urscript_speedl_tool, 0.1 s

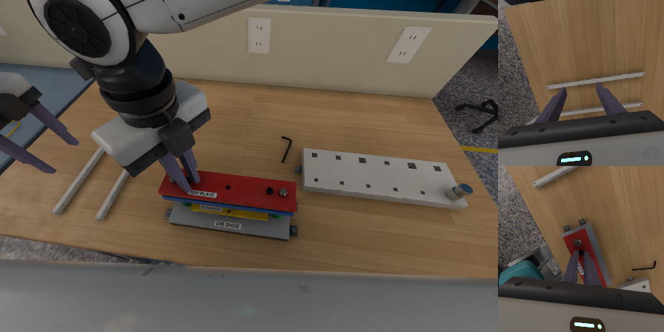R -113 313 178, 0 100 0, 62 0 79, 12. L -449 360 276, 0 100 0, 14 0 99, 73. Camera 448, 0 83 56, 100 0 0

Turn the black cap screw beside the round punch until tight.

speedl(in_tool([-0.004, -0.002, 0.000, -0.01, 0.00, 0.63]), a=5) # right
rq_move(201) # right
speedl(in_tool([0.000, 0.000, 0.000, 0.00, 0.00, 0.00]), a=5) # left
rq_move(110) # left
